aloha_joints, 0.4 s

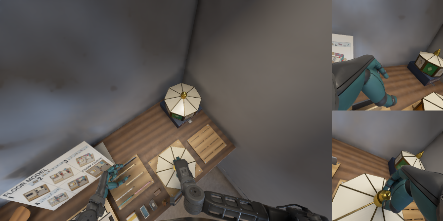R joints -17 38 -67 125 140 70 -105, 188 -67 953, 4 2 -100, 99 10 4, 18, tips 12 30 123, 24 64 125, 6 62 124, -10 40 63. L joints -37 73 -48 124 98 42 1, 199 215 988, 27 -69 -67, -93 -36 0, 32, tips 15 -14 124, 15 -79 126, 6 -44 74, -10 -40 66. Torso joints 681. Base. Head -7 69. Camera 215 -7 1739, 36 -4 -93, -12 -99 0
[-0.647, 1.273, -0.844, 2.158, 1.713, 0.735, 0.025, 0.34, 0.015, -0.014, 0.124, 0.015, -0.079, 0.126, 0.006, -0.044, 0.074, -0.010, -0.040, 0.066, -0.293, 0.661, -1.169, 2.184, 2.442, 1.226, -1.825, 0.19, 0.012, 0.030, 0.123, 0.024, 0.064, 0.125, 0.006, 0.062, 0.124, -0.010, 0.040, 0.063, 0.681, 0.000, 0.000, 0.000, -0.118, 1.200]

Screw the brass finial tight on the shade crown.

[-0.646, 1.273, -0.843, 2.158, 1.714, 0.734, 0.025, 0.34, 0.015, -0.014, 0.124, 0.015, -0.079, 0.126, 0.006, -0.044, 0.075, -0.010, -0.040, 0.066, -0.456, 0.199, -0.985, 1.983, 2.197, 1.719, -1.372, 0.04, 0.019, 0.049, 0.118, 0.022, 0.052, 0.122, 0.006, 0.056, 0.121, -0.010, 0.040, 0.058, 0.681, 0.000, 0.000, 0.000, -0.118, 1.200]
